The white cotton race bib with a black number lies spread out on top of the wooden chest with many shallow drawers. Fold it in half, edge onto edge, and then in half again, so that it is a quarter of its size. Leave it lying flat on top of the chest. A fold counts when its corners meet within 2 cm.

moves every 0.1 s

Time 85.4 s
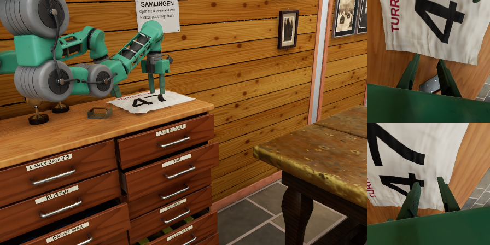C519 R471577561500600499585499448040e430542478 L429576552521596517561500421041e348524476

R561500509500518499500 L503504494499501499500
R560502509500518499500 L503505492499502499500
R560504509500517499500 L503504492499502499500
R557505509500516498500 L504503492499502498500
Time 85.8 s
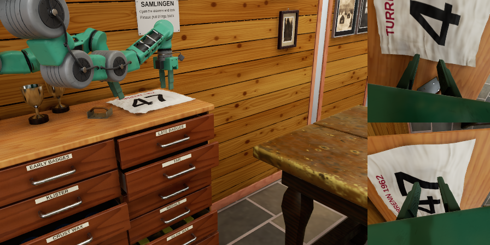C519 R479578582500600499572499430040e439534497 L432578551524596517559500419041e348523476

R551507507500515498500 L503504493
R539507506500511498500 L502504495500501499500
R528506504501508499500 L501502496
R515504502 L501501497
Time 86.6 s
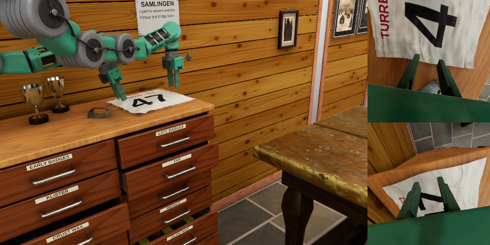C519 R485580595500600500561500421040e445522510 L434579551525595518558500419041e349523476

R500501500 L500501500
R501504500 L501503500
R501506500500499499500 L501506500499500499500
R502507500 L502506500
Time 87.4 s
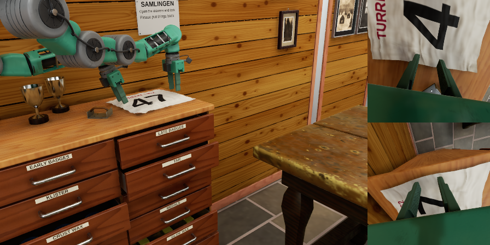C519 R486584596501600501562500421040e445523510 L435582552526595518559500419041e349524476

R502506500 L501507500500500499500
R501506500 L501507500
R501506500 L501506500
R500507500 L500506500
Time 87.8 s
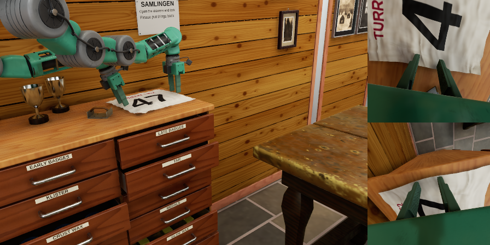C519 R486586596502600502562500422040e445524510 L435585552526595519559500419041e349525476

R500507500 L499507500
R500507500 L500507500
R500507500 L500507500
R500507500 L500506500
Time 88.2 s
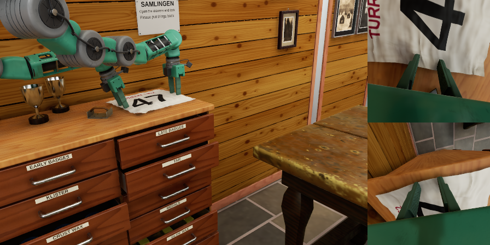C519 R486588596501600502562500422040e445524510 L435588552526595519559500419041e349526476

R500507500 L500506500
R500506500 L500507500500500500497
R499500500 L499500500
hold
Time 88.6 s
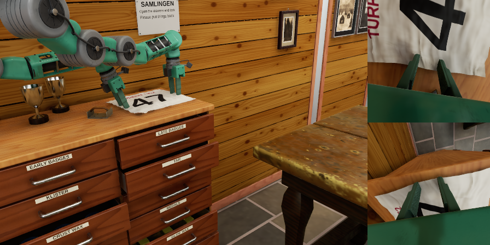C519 R486589597502600502562500422040e445524510 L435588552526595519559500419041e349526476

L498500500500500500496
L500500500500500500509
hold
hold
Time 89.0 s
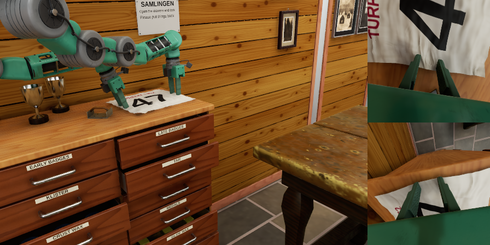C519 R486589596502600502562500422040e445525510 L435588552526595519559500419037e349526475

R500502500500500500490 L500502500500500500490
R500504500500500500490 L500504500500500500490
R499505500500500500490 L500505500500500500490
R499506500500500500490 L500506500
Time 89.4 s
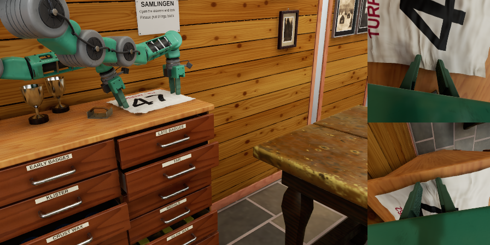C519 R486590597502600502562500422030e445525510 L436589552527594519559500419032e349526476

R499506500500500500490 L499506500500500500490
R499507500500500500490 L499506500500500500490
R498508500500500500490 L499507500500500501490
R498508500500500500490 L499507500500500501490
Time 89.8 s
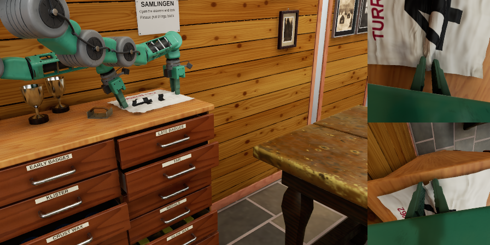C519 R487590597502600502562500422018e445525510 L436589553527594519559500419014e349526476

R497505501500500500490 L498504500500500501493
R497502501500500501492 L498501500500500500495
R497498501500500501495 L498497500
R499493500 L499493500
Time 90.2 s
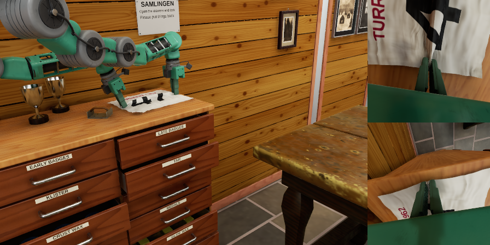C519 R486590596502600501562500422007e445525510 L436589552527594519559500419006e350526476

R500488500 L500487500
R501486500 L500485500
R500489500 L500489500
R500495500
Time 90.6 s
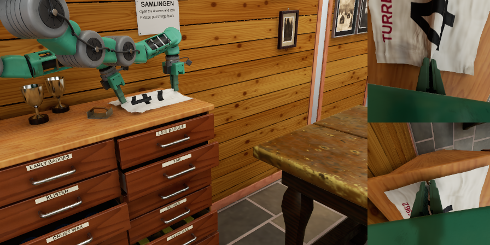C519 R486586596502600501562500422007e445524510 L436585552527594519559500419003e349525476

hold
hold
hold
hold
R500495501503500499500 L500495500
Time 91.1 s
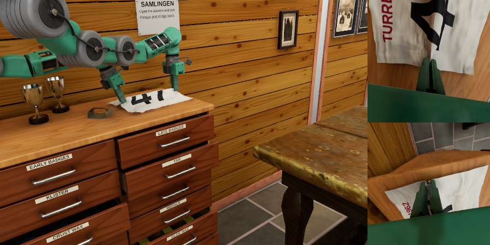C519 R486586596502600501562500422007e445524510 L436585552527594519559500419003e349525476

R500487502505500498500 L500487501499500501500
R500472504508501497500 L501473506499501501500
R499460507511501497500 L501461512498502501500
R499451510513501497500 L502451516
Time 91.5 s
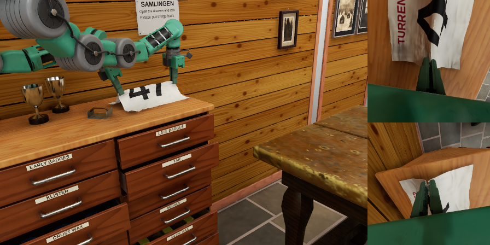C519 R484575597494599511561512422007e445525507 L434574554528594517557498418003e349523477

R498448510514501497500 L501448517498502501500
R498446510514502497500 L501448515498503501500
R498447508514502497500 L500449513498503501500
R495459499513501497500 L497461503498503501500
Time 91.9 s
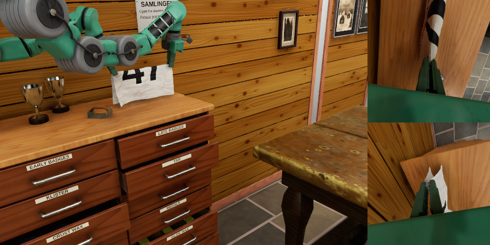C519 R481557598484596522557528423007e448524505 L429557557530594515555496417003e347517480

R491476487511501498500 L492478490
R486501473508501499500 L486503474499502501500
R484519464506501499500 L483519464499501500500
R483530460505500500500 L483530459499501500500
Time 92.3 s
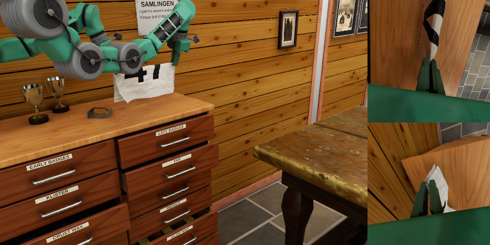C519 R486554591476592530554539425007e451529498 L433554550531594513553494415003e348518477

R483532459504500500500 L483532458
R484533460503500499500 L484533459
R485534461503501499500 L484535460499501500500
R485535463504501499500 L484535462
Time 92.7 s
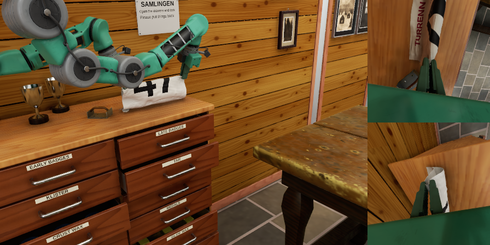C519 R497568576472590534551544426007e453538489 L445568535532594512552493415003e351525470

R486534464504500500500 L485534463
R487532466503500499500 L486532465
R487530468503500500500 L487529467499501500500
R488526471 L488526471e495504489
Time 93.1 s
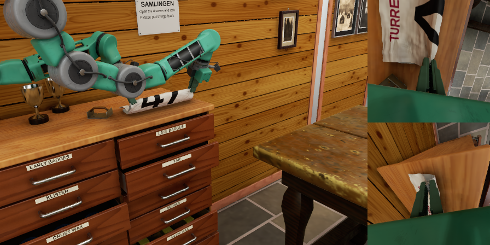C519 R504578566469588536550547427007e455544481 L452579525532594511552493415003e353530465

R489523474502501500500 L490522474e496502490
R491518476502501499500 L491518475e495501490
R491516478502500499519 L491516478499500500523e496502491
R493511481 L492512482
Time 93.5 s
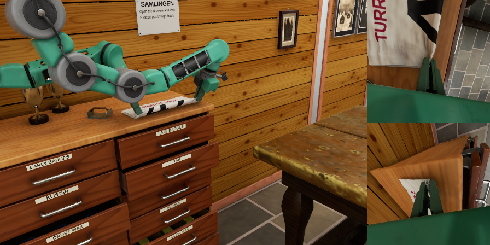C519 R510587557468586538549550428007e456546477 L458587516533594511551492415003e356530462

R495508486 L494508486
R497502492 L496503491
R498497495 L498498496
R499492496 L499495499
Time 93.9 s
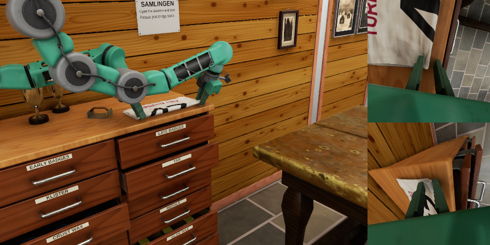C519 R512587555467586539549550429024e457546476 L460588513533594510551491414026e357530460

R498492495 L499494498
R496493492 L496495493
R495495489 L495495489
R495492487 L494492487
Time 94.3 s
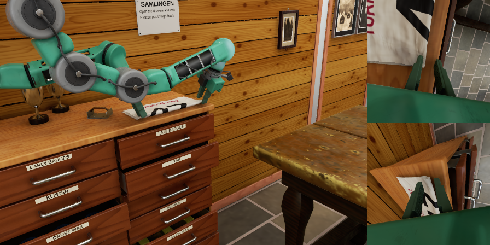C519 R514585552468586538549550428026e458546475 L462586511533594510551491414026e357530459

R495486487500499499520 L495487488501501500504
R497475492499496497500 L497477497501502499500
R500468498499492496500 L499469506501503499520
R502467504498489494500 L500469515501504499500
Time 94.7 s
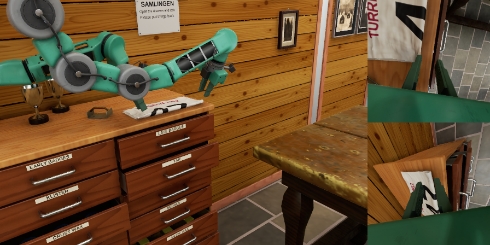C519 R516575550468586539555551433028e460543474 L462577509533594511549493413036e358528458

R503472507498488494500 L500474518501504499500
R502479507498488494500 L500481518501504499500
R502484506498488494500 L499487517501504499500
R502489503498491495500 L500491513501504500500
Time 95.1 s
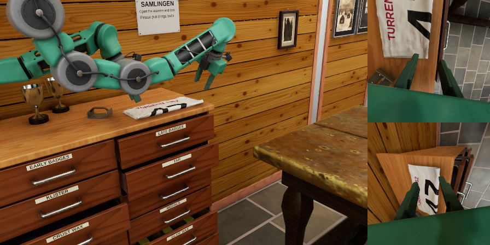C519 R515568552467586538567550445046e460540476 L456570512534593511544494410046e355529460

R501493502499494496500 L500494508
R500497501 L500498504501501500500
hold
hold
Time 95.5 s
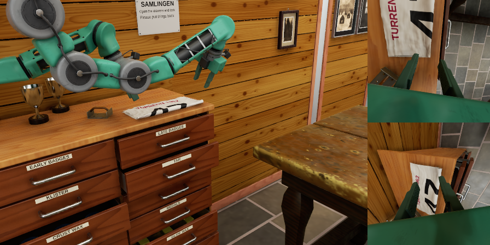C519 R514566552468586539570550449046e460539476 L455569513533594511543495410046e354529460

hold
hold
B500500495
B499499487
B499498476
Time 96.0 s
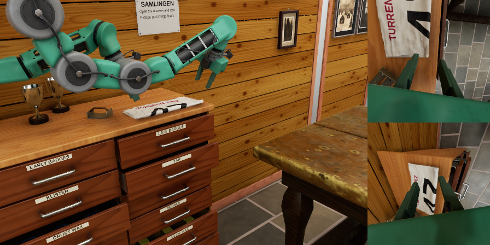C519 R516566550468586539569550448046e461539475 L456569512533594510541495409046e354529460

B498497466
B498497457
B497497448
B497496441
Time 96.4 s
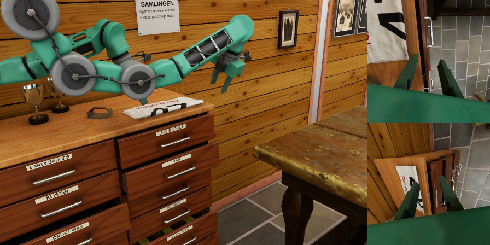C519 R532566526474586543561550439046e466539461 L467569496534594506528495404046e358529459

B496495434
B496495427
B496495421
B496495419
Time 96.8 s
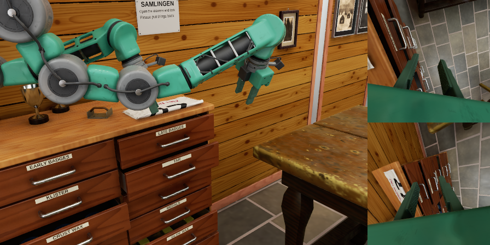C519 R549566485483586548547550427046e471539437 L480569470535594498508495400046e365529457

L500500501 B495494415
B495494414
B495494414
B495494416
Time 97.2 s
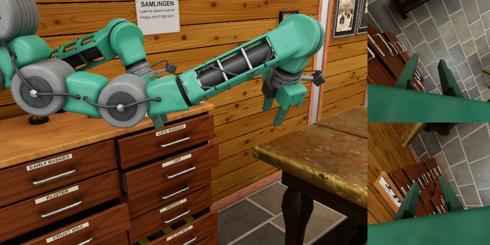C519 R558566435496586551528550418046e471539407 L487569437533594490483495401046e373529452

B495495416
B496495421
B496495424
B496495431
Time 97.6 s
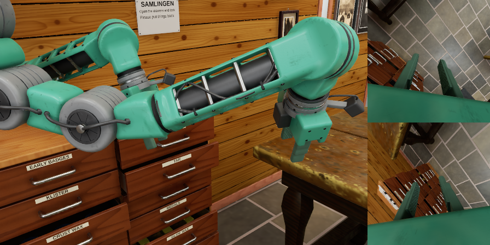C519 R555566388507586550509550414046e464539380 L486569406530594483462495408046e378529446

B496496437
B497496444
B498497452
B498497461
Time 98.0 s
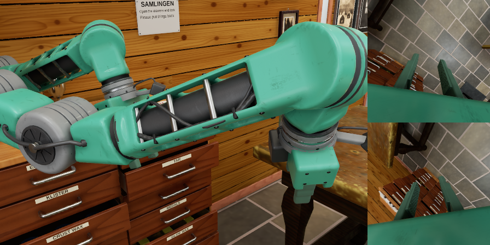C519 R547566357515586549496550413046e455539362 L482569385527594478448495415046e381529441

B499498471
B499499481
B500499491
hold
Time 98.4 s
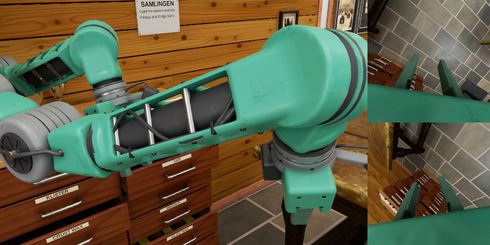C519 R543566348517586548491550414046e451539355 L480569379526594477444495417046e382529439

hold
hold
hold
hold
hold
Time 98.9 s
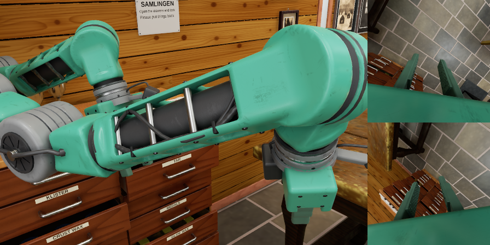C519 R544566348517586548492550414046e451539356 L480569379526594477444495417046e383529439

R498500506499498499500 L500500506
R495500515499495498500 L499500514501501500500
R491500530497491497500 L498500528502502501500
R487501542496487495500 L497500539502502502500
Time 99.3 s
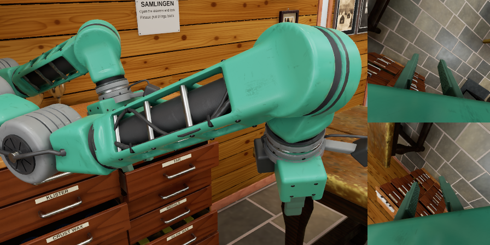C519 R542566355516587547500547412046e449541358 L479569385525594478443496418046e382531441

R484500551495484494500 L497500548502502502500
R481501556495482494500 L497500552503503502500
R481501558495482494500 L496500554503503502500
R481501558495481494500 L497499554503503502500
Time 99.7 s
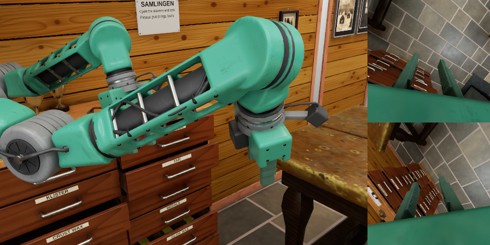C519 R535566375513589544523540411046e443546368 L479569405522595480440497420046e380535449

R482501557495481494500 L497501555503503502500
R482500557495481494500 L497501554503503502500
R482501558496481494500 L497501555503503502500
R481501558496481495500 L496500554503503502500
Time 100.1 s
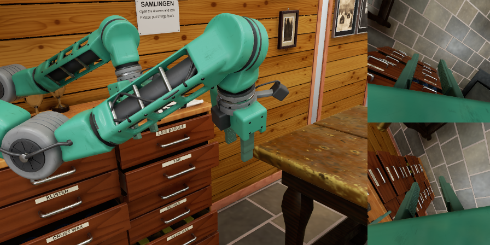C519 R529567397510591541547532418046e438549376 L478569425520596483437499422046e378537457

R481502557496481495500 L496501554503503502500
R481501557496481495500 L496501554503503502500
R482502557496481495500 L497501554503503502500
R481502557497480495500 L497501554503503502500
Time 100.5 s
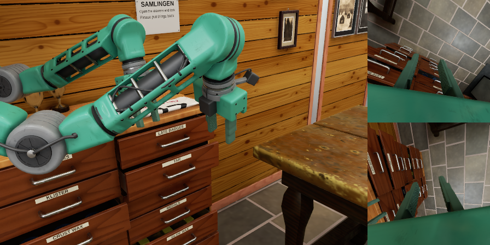C519 R522568419506593537568524431046e434551383 L476569446517597485434500425046e377538464

R482501557497481495500e497502511 L497502554503503503500e499494518
R481502557497481496500e498502511 L496503554503503503500e499493518
R482502558497481496500 L496502554503503502500e500493517
R482502558497480496500 L497502554503503502500
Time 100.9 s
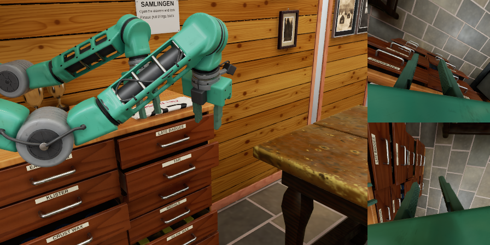C519 R515568440502594534585517449046e434551390 L475570466513598488431500428046e377536471

R482503557497480496500 L497502554503503502500
R481503557497480496500 L497503555503503502500
R481504557498481496500 L496503554503503502500
R481504558498480496500 L496503554503503502500
